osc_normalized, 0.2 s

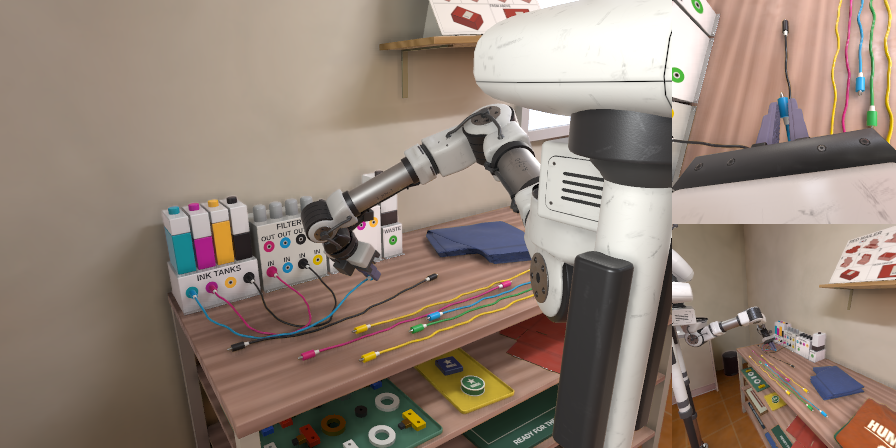R 767 -31 86, 19 -65 -74, -96 -29 1, 13. Base. Camera -80 507 532, 84 -45 -31, -49 -87 -6

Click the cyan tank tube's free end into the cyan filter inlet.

[0.115, 0.074, 0.019, 0.000, 0.004, 0.224, 1.00, 0.000, 0.000, 0.000]
